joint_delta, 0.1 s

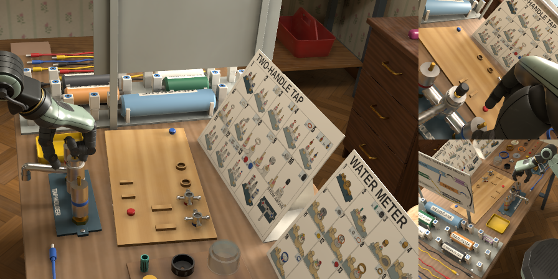R joints 0 -10 133 18 -90 -26, 455 77 169, 1 0 -100, 86 51 1, 24, tips 20 26 148, 20 86 150, 8 52 89, -13 48 79. Torso joints 757. Base. Camera 620 -978 929, 10 83 -55, 99 -6 9

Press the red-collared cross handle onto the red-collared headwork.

R510500504554461428495t500506500i501493499m499500498r500500499 B500500500
